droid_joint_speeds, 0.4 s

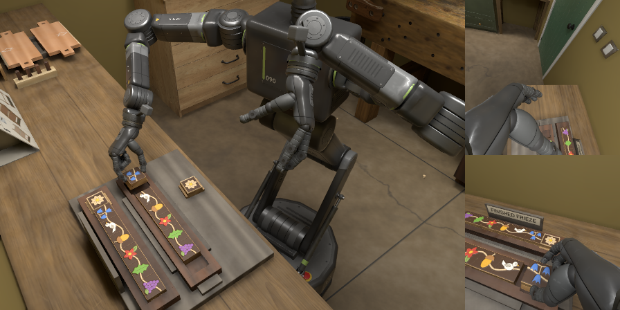R joints 77 70 -95 116 43 -38 92, 484 -239 90, 12 49 -87, 97 -25 0, 29, tips 15 16 124, 15 76 125, 6 45 63, -10 42 56, -22 42 51. L joints 114 49 -71 119 -103 111 -14, 453 204 437, 68 -42 -60, -18 -89 42, 96, tips 15 12 123, 21 -106 124, 4 -106 125, -13 -107 122, -28 -104 102. Torso joints 325. Base. Camera 918 525 942, -55 -47 -69, -64 77 -2

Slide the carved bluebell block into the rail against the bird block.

[-0.04, -0.02, 0.00, -0.03, -0.04, 0.02, 0.02, 0.86, 0.000, 0.000, 0.000, 0.000, 0.000, 0.000, 0.000, 0.000, 0.000, 0.000, 0.000, 0.000, 0.000, 0.000, 0.000, 0.00, 0.00, 0.00, 0.00, 0.00, 0.00, 0.00, 0.00, 0.000, 0.000, 0.000, 0.000, 0.000, 0.000, 0.000, 0.000, 0.000, 0.000, 0.000, 0.000, 0.000, 0.000, 0.000, 0.000, 0.000, 0.000, 0.000]
